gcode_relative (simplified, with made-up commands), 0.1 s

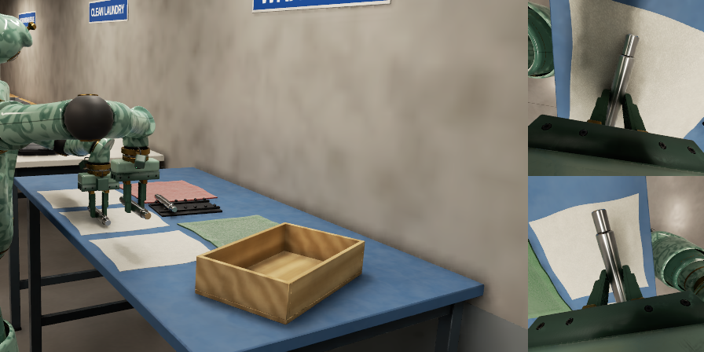R 398 -299 119, 0 0 -100, -100 -1 0, 23. L 400 6 25, 0 -1 -100, 100 0 0, 23. Base. Camera -99 -1630 496, 54 82 -20, 84 -54 6

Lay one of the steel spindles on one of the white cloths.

T1 G91 G1 X0.0 Y0.0 Z0.0 A0.0 B0.0 C0.0 S13.3
T2 G91 G1 X0.5 Y-0.5 Z-0.7 A0.0 B0.0 C0.0 S0.0
